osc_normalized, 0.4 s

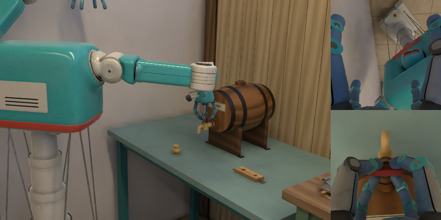R 369 -568 177, 7 -1 -100, 100 3 7, 21, tips 0 -15 122, 16 0 121, 0 19 123, -21 0 122. L 350 -57 641, 0 0 -100, 0 -100 0, 126, tips 0 73 123, 73 0 123, 0 -73 123, -73 0 123. Base. Camera -1355 -784 705, 94 21 -28, 22 -97 1

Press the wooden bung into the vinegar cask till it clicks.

[0.000, 0.000, 0.000, 0.000, 0.000, 0.000, 0.27, 0.000, -0.056, 0.011, 0.050, 0.000, 0.007, 0.000, 0.045, 0.001, -0.029, 0.000, 0.011, 0.000, 0.000, 0.000, 0.000, 0.000, 0.000, -1.00, 0.000, 0.000, 0.000, 0.000, 0.000, 0.000, 0.000, 0.000, 0.000, 0.000, 0.000, 0.000, 0.000, 0.000, 0.000]
